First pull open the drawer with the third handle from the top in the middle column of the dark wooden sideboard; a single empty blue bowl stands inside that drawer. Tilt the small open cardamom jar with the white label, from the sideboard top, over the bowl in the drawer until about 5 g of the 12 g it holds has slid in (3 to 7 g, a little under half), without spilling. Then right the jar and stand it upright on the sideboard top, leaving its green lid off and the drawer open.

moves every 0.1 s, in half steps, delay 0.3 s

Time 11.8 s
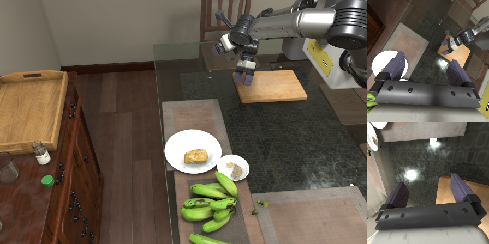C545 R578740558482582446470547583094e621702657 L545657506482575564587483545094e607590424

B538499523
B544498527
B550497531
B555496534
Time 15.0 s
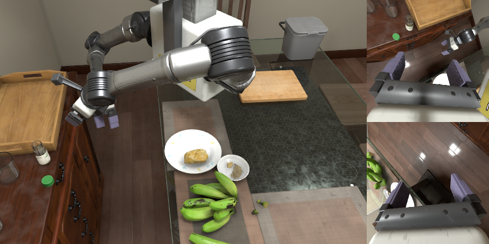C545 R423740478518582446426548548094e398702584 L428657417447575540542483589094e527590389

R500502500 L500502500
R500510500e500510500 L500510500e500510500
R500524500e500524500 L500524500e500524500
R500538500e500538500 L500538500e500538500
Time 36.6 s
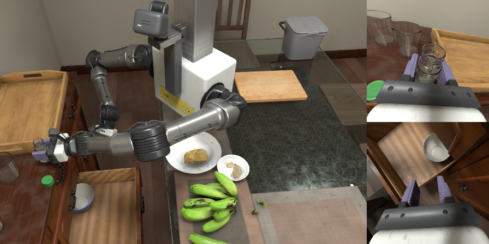C545 R407786484476577440406497533042e393729587 L374714424401512493493500600042e482666394

L572530523512498494500e519500484
L553554529518498491500e501526488
L533578537526498487500e486548493
L520590541530498484500
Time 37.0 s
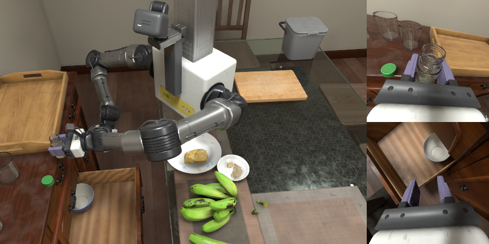C545 R407786484476577440406497533042e393729587 L390711426401513493493498600042e490659389

L515598542532496481500
L515598542532496481500
L512598542532498481500
L512600542532498481500e482582505
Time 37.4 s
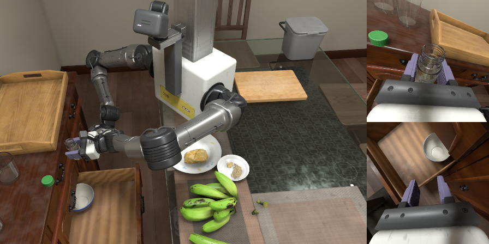C545 R407786484476577440406497533042e393729587 L398725434403523495490482598042e488668387

L507600539531498483500e482582509
L503602538531496483500e483580515
L498602535532496481500
L496604534532496481500
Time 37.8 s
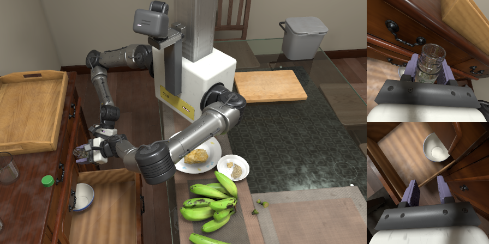C545 R407786484476577440406497533042e393729587 L401746442407536499484461591042e484684387

L494602533533498484500
L493604534533498484500
L496604534532498481500e502584528
L496600534531498483500e502576533
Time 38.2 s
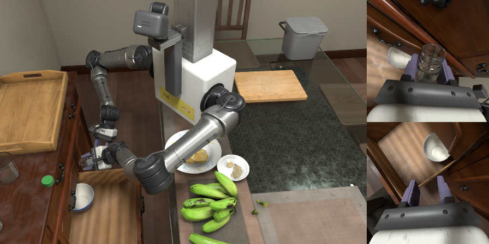C545 R407786484476577440406497533042e393730587 L400767450412547506476444579042e481702391

L496592531530498484500e506576533
L496580527525496485500
L497556518517498490500
L498534511512500494500
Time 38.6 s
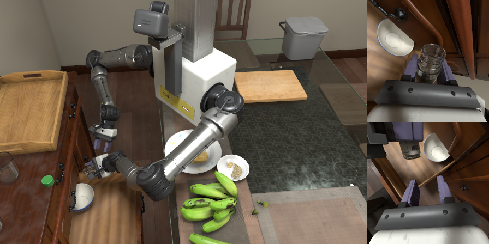C545 R407786484476577440406497533042e393729587 L399789457418554517467430564042e482720396

L499514502
L500504500
hold
hold
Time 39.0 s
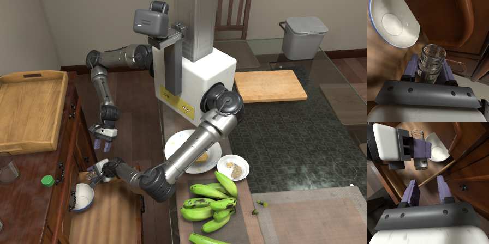C545 R407786484476577440406497533042e393729587 L398801461422557524461425553042e483731401

hold
hold
hold
hold
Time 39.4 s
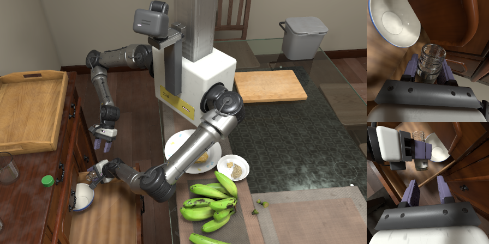C545 R407786484476577440406497533042e393729587 L398802461422558524461425553042e483731401

hold
hold
L499504502504500498500
L497508501511502495500
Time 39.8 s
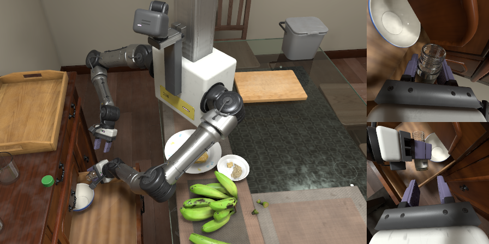C545 R407786484476577440406497533042e393729587 L398802461422558524461425553042e483731401

L495516504521504490500
L494522505527504485500
L493526507531506483500
L493526507534506482500
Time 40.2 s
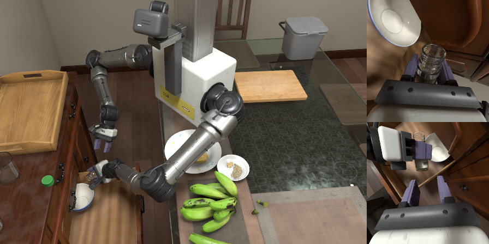C545 R407786484476577440406497533042e393729587 L398803461423558525460424552042e483732402

L491522506534506482500
L491520506535506481500
L492520504534506479500
L491522503532504481500
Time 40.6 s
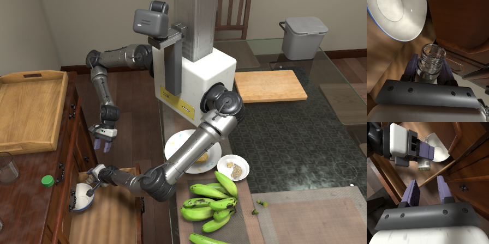C545 R407786484476577440406497533042e393729587 L397808463431559542453419535042e483734404

L491520503530504482500
L492518504526504484500
L494508501520502489500
L496502499512502494500
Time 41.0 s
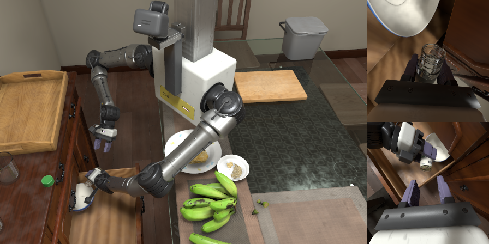C545 R407786484476577440406497533042e393729587 L395812464440555559443420517042e480736409

L499498497508500496500
L498498499506500495500
L498498499508500496500
L498496499507500497500
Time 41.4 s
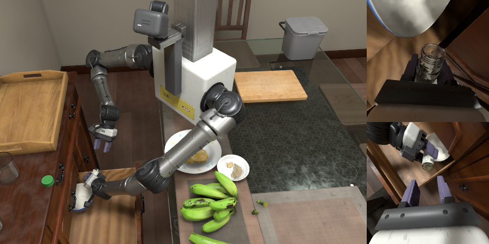C545 R407786484476577440406497533042e393729587 L393815464446550568436423506042e478738415

L499496497507500497500
L499496497506500495500
L498498499506500495500
L498496499507500497500
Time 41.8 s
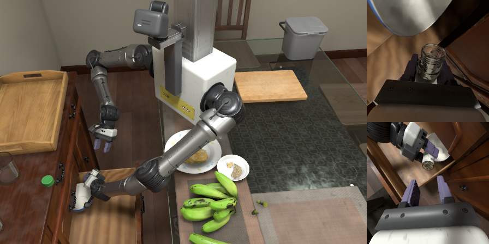C545 R407786484476577440406497533042e393729587 L393814464448548570434425503042e477738416

L500496500507500497500
L499496497506500495500
L498496499506500495500
L498496499507500497500
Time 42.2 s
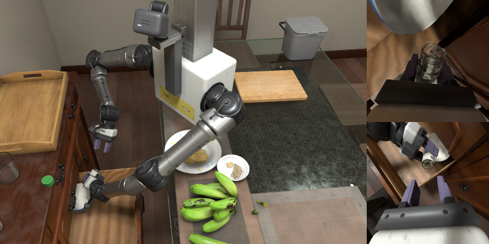C545 R407786484476577440406497533042e393729587 L393814464449546572432427499042e477739417

L500498500507500497500
L498498499508500496500
L498496499506500495500
L499496497505500496500
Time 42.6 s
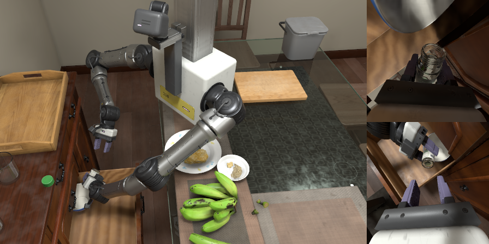C545 R407786484476577440406497533042e393729587 L393813463450544574430429496042e477739418

L499496497507500497500
L498498496508500496500
L498498499
L500498500504500498500e504508501
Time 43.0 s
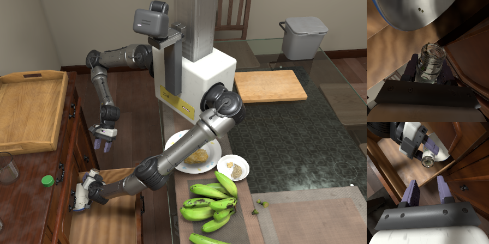C545 R407786484476577440406497533042e393729587 L393812463452543576428431493042e476739419

L500498500e506508499
hold
hold
hold
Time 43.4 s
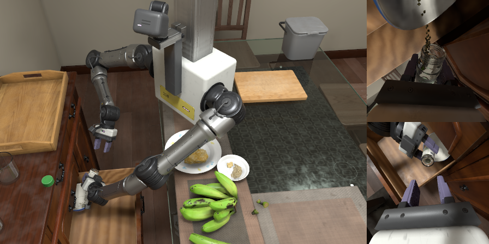C545 R407786484476577440406497533042e393729587 L393812463452541578427433490042e476740420

hold
hold
L500500500497500501500
L500502500495500504500
